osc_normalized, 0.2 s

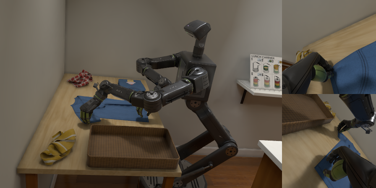R 303 168 44, 1 -11 -99, 93 36 -4, 27, tips 15 26 124, 21 68 125, 4 68 126, -12 68 122, -28 70 109. L 635 272 17, 0 0 -100, -82 -57 0, 0, tips 16 -37 125, 22 -50 126, 4 -49 125, -12 -47 122, -28 -49 109. Base. Camera 428 1518 722, -6 -92 -38, -99 1 13

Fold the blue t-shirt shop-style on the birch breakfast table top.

[-0.028, 0.104, -0.001, 0.009, 0.000, 0.041, 0.44, 0.000, 0.000, 0.000, 0.000, 0.000, 0.000, 0.000, 0.000, 0.000, 0.000, 0.000, 0.000, 0.000, 0.000, 0.000, -0.046, 0.154, -0.001, 0.003, 0.000, 0.034, 1.00, 0.000, 0.000, 0.000, 0.000, 0.000, 0.000, 0.000, 0.000, 0.000, 0.000, 0.000, 0.000, 0.000, 0.000, 0.000, 0.004, -0.064, -0.039]
